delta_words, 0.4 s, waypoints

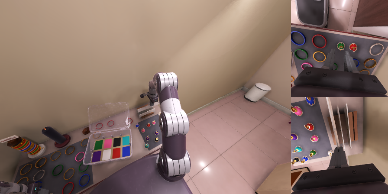R 55 643 566, -2 100 6, -45 -6 89, 2. L -520 688 1, 1 100 -1, -91 1 -42, 31. Base. Camera 1615, 0 70 72, 100 0 0

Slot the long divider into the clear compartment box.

R right 6 up 8 near 120 tipnear 1 cw 1 close 2 L right 0
